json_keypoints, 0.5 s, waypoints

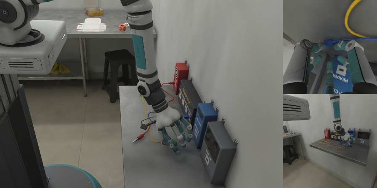R 621 -140 835, 50 -39 -78, 80 54 25, 46, tips 0 -32 147, 29 -10 146, 18 25 146, -18 25 147, -29 -9 147. Camera 398 -819 1511, 8 83 -55, 100 -6 4
{"arm": {"points": [561.4, -93.6, 927.9, 594.9, -157.6, 826.6, 647.9, -122.1, 843.2], "thumb": [0.0, -32.2, 146.7], "index": [29.1, -9.6, 146.5], "middle": [17.7, 24.6, 146.4], "ring": [-18.1, 24.5, 146.8], "little": [-29.0, -9.3, 146.5]}}

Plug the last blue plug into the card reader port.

{"arm": {"points": [557.6, -85.4, 936.2, 594.2, -149.5, 836.1, 647.4, -144.8, 874.0], "thumb": [0.0, -31.1, 147.0], "index": [28.5, -9.8, 146.5], "middle": [17.6, 24.3, 146.3], "ring": [-18.5, 23.9, 146.9], "little": [-29.2, -9.2, 146.5]}}
